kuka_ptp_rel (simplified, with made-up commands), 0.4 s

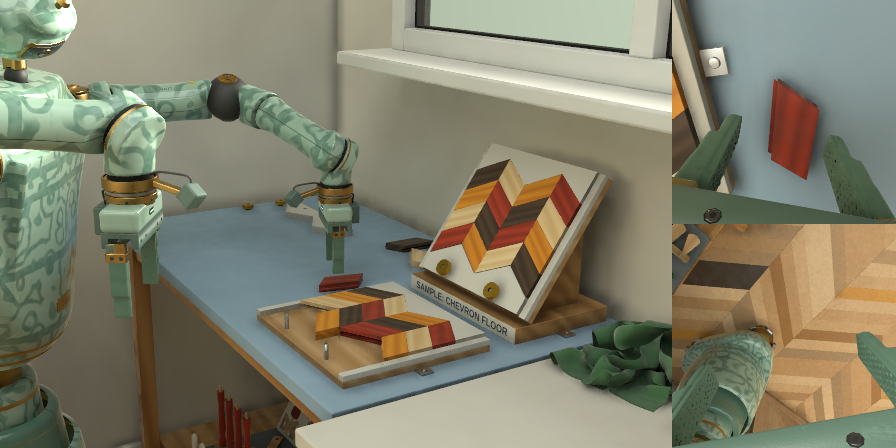R joints -4 115 21 118 142 -98 64, 417 -382 216, 0 0 -100, 0 -100 0, 110. L joints 108 28 -113 70 127 -87 80, 618 208 60, 0 1 -100, -25 97 1, 66. Torso joints 233. Base. Camera 760 -1437 628, -8 95 -29, 100 8 0

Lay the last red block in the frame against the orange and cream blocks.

R: PTP_REL {A1 0.05, A2 0.05, A3 0.01, A4 0.04, A5 0.05, A6 -0.01, A7 0.05}
L: PTP_REL {A1 0.22, A2 1.61, A3 -0.72, A4 0.75, A5 -0.39, A6 1.87, A7 4.25}
